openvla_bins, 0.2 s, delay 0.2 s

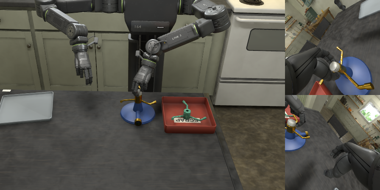R -236 -70 1285, -4 83 56, 34 54 -77, 45, tips 12 10 105, 20 68 105, 5 69 106, -8 33 55, -18 32 50. L -15 -15 1330, -3 82 57, 51 -48 71, 32, tips 13 -17 105, 20 -61 105, 5 -62 106, -8 -34 53, -18 -33 48. Base. Camera 1608, 4 -83 -56

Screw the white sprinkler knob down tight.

128 128 128 128 128 128 145 128 128 128 128 128 128 128 128 128 128 128 128 128 128 128 128 129 128 129 83 98 78 128 128 128 128 126 128 128 129 127 128 128 128 128 128 128 128 128 128
